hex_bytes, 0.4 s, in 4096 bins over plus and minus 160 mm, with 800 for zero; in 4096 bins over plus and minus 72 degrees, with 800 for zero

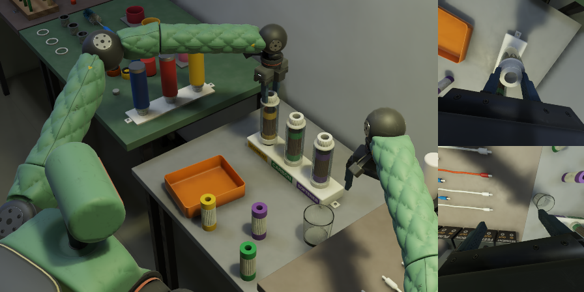R 346 1059 1054, 0 100 0, -81 0 58, 110. L 140 1157 1604, 0 100 0, 71 0 71, 41. Camera 1292, -1 65 76, 100 2 0

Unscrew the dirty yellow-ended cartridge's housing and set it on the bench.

8008008008008008000007FA8037EE802800439BA4
